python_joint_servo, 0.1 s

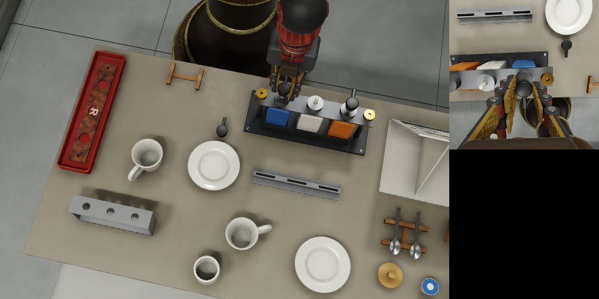R joints -43 17 30 89 0 43 20, 458 395 190, 1 0 -100, 38 -93 0, 26. Torso joints 255. Camera 965 582 1221, -29 -19 -94, -57 82 0
arm.servo_j([-0.745, 0.302, 0.526, 1.550, 0.000, 0.751, 0.357])
arm.gripper.move(0.026)
torso.move(0.255)

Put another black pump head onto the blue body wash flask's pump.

arm.servo_j([-0.745, 0.312, 0.534, 1.550, 0.002, 0.736, 0.356])
arm.gripper.move(0.021)
